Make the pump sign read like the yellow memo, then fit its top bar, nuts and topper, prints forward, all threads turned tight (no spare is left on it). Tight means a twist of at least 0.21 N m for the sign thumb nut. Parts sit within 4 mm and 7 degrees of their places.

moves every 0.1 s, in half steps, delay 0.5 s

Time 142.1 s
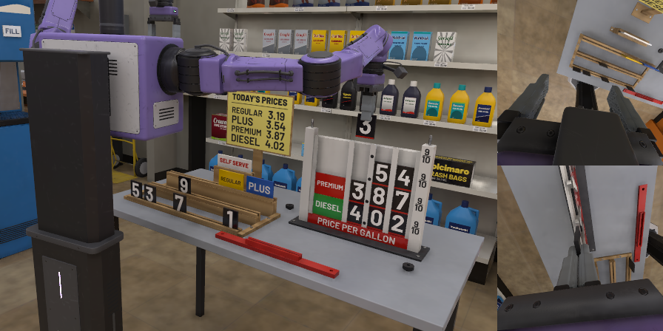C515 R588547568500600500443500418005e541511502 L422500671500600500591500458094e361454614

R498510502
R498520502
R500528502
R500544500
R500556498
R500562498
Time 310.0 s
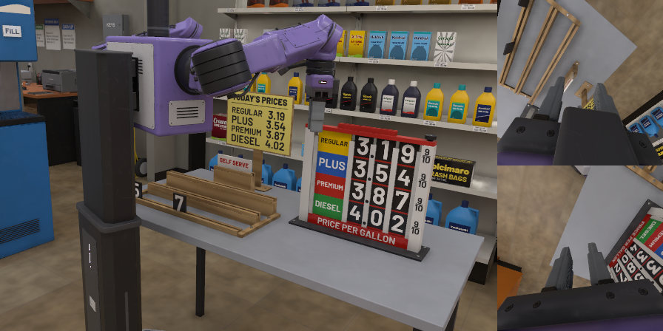C515 R543548514500600500490500599026e492509450 L445541678500600500519500598048e365511680

R498552581502448500500
R490548585502446500500
R487546592500446500500
R480542600500446500500
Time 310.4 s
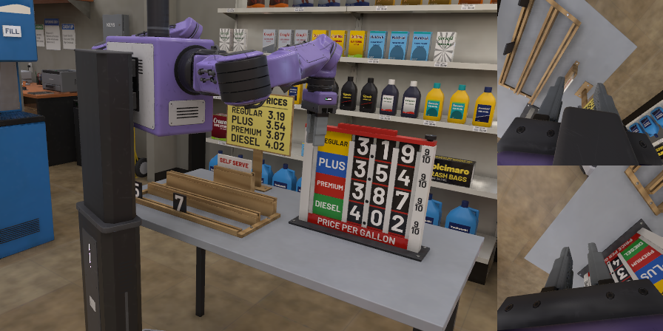C515 R545558523500600500461500592026e503513452 L445541678500600500519500598048e365511680

R474538607500446500500
R469534616502446500500
R464530620502446500500
R458526629502448500500
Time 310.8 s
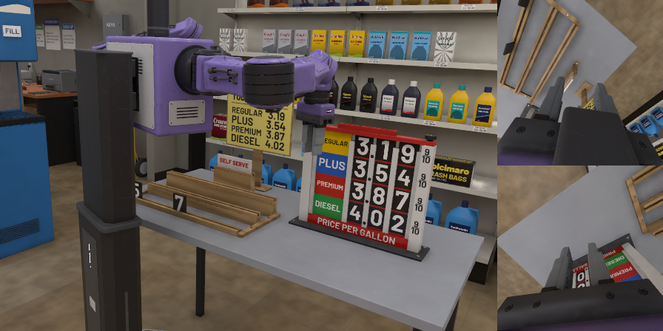C515 R544566535500600500436500577026e516514458 L445541678500600500519500598048e365511680

R451522635502448500500
R445518640502448500500
R442514642502448500500e574508658
R440508645502452500500e558512663
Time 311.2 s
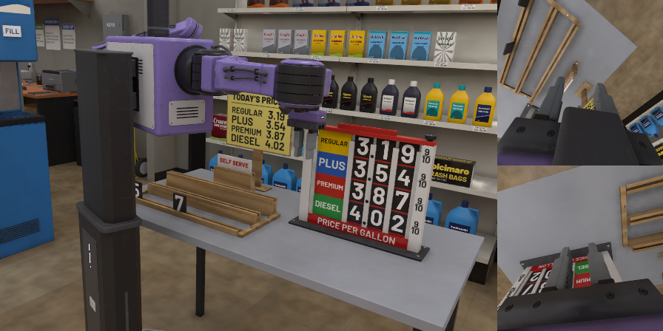C515 R540572552500600500417500555026e532514471 L445541678500600500519500598048e365511680

R436504645502454500500e542514667
R434502645502456500500e527510668
R434502643502456500500e510510666
R434502643502456500500e494510665
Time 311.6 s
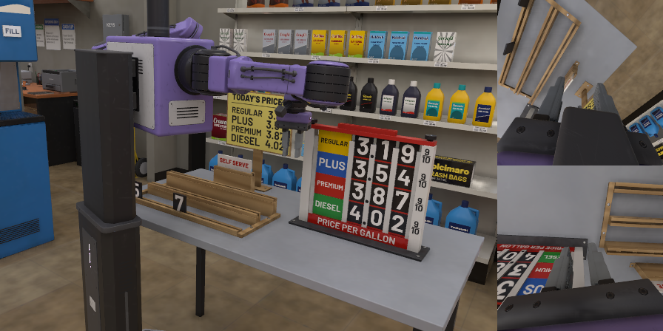C515 R533576573500600500404500529026e547515494 L445541678500600500519500598048e365511680

R434502643502456500500e480514661
R434504643502454500500e467518654
R434506643502454500500e453522651
R434510643502452500500e442524642
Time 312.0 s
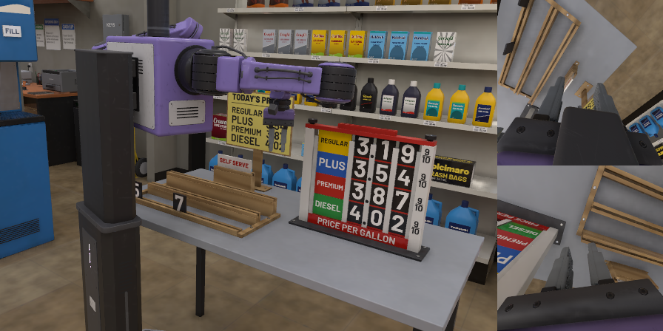C515 R522577598500600499400500501026e552517520 L445541678500600500519500598048e365511680

R437512635502454502500e434526629
R453510599502466502500e447522592
R473506557
R490500523502492500500
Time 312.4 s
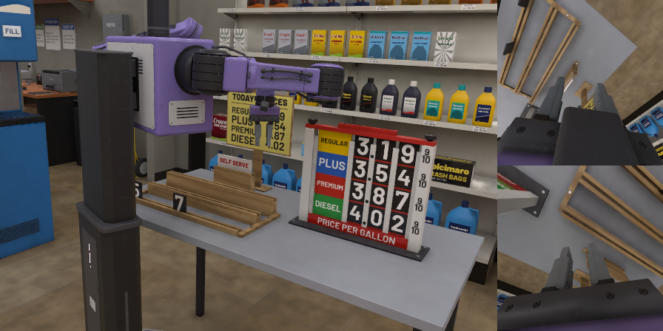C515 R513578618500600499402500479026e548519545 L445541678500600500519500598048e365511680

hold
hold
R500500500
hold
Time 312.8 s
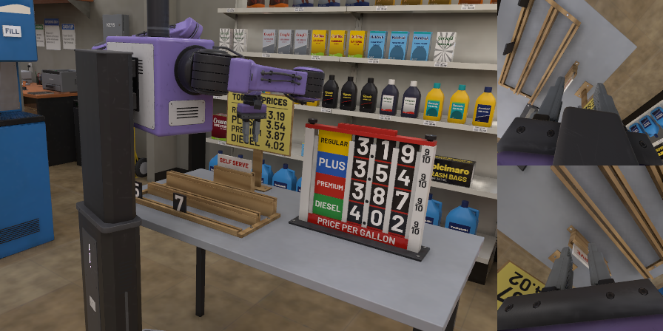C515 R503580637500600499409500458026e539522562 L445541678500600500519500598048e365511680

hold
R502500500
R504502498
hold
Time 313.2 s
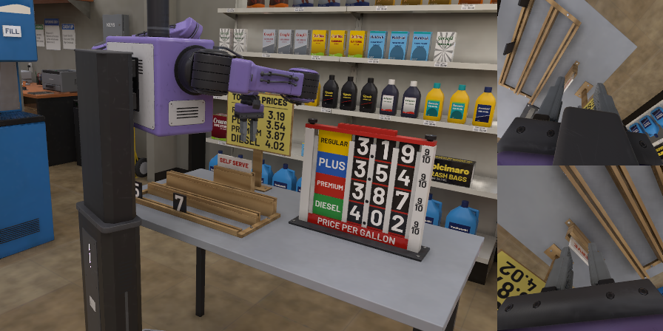C515 R503580639500600500410500456026e538522563 L445541677500600500519500598048e365511680

hold
R500500500
hold
hold
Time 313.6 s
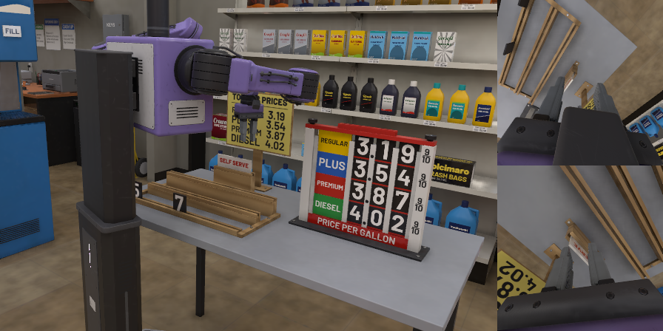C515 R503580639500600500410500456026e538522563 L445541678500600500519500598048e365511680

R482510538500484500500
R465522574500468500500e444524564
R453538595500454500500e423536580
R457550591500450500500e421544572
R468566565502450500500e436548548
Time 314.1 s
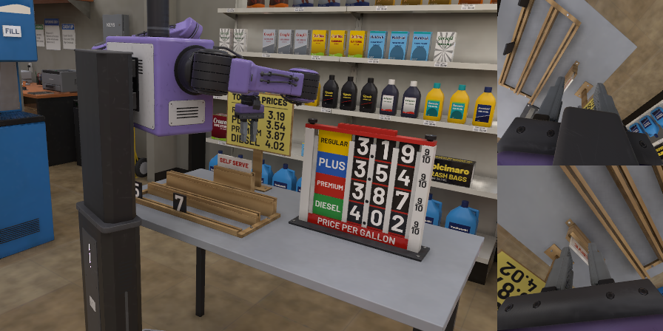C515 R503580639500600500410500456026e539523563 L445541678500600500519500598048e365511680

R483576536502454500500e456548524
R493582513502460500500e473548507
R498580502502466500500e480546500
R500570502502474500500
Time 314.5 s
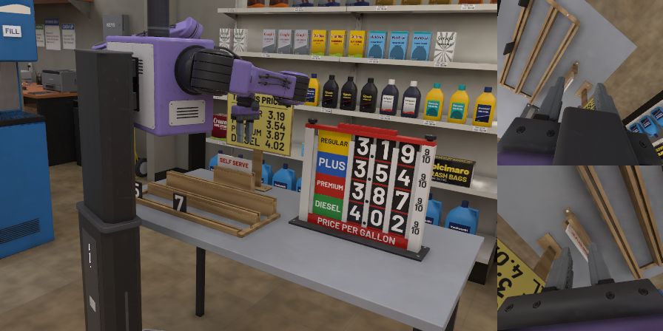C515 R497585650500600499421499439026e529527573 L445541678500600500519500598048e365511680

R498558502502482500500
R500538502
hold
hold
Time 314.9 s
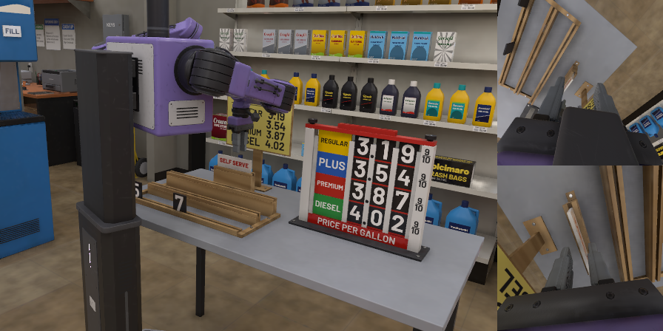C515 R495597655500600499437500423026e523534576 L445541677500600500519500598048e365511680

hold
hold
hold
R500500498500500500480
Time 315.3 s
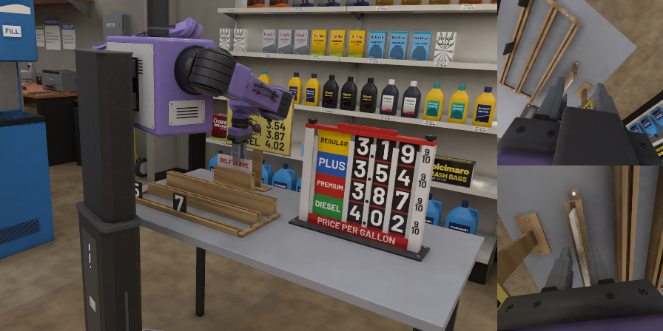C515 R495605655500600500443500418026e521538576 L445541678500600500519500598048e365511680

hold
hold
hold
R500496500
R500480500500500500497
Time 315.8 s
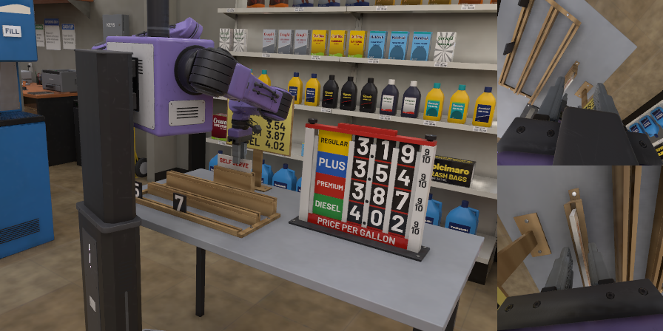C515 R495605655500600500443500418026e521538576 L445541678500600500519500598048e365511680

R500458500
R500426500e514470501
R506400497500500500506e520458500
R522384482e537450486
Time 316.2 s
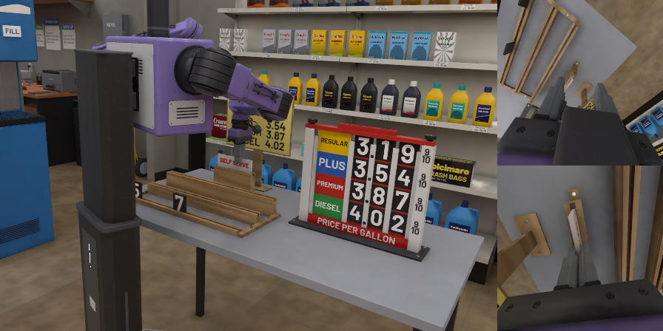C515 R495605655500600500443500418006e521538576 L445541678500600500519500598048e365511680

R545380465e555442466
R567384447e568438451
R582390436e570442439
R590396429e569448427
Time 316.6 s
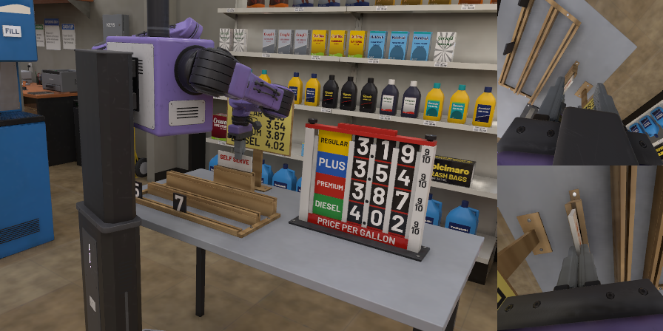C515 R495598655500600500443500418005e523534576 L445541678500600500519500598048e365511680

R593402427
R595406424
R599410422e552450417
R599412420e544454411
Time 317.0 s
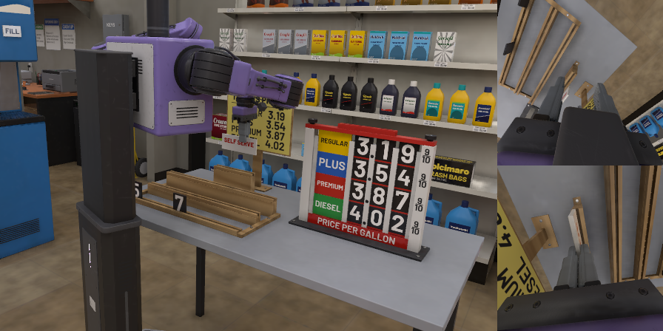C515 R502579650500600501443501418005e533525569 L445541678500600500519500598048e365511680

R600414418e540458412
R600416416e533456410
R600418414e527458411
R600420412e522462413
